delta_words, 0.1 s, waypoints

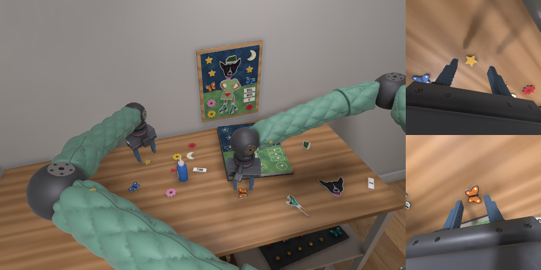R 92 795 683, 0 100 0, -100 0 9, 44. L -285 791 872, 2 100 4, 74 -4 67, 62. Base. Camera 835, -4 63 78, 100 7 0

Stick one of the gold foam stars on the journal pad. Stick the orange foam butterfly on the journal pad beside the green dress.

R left 1 down 3 near 1 tipaway 0 L left 3 down 7 away 1 tipnear 2 ccw 2 tipleft 1 B501500500
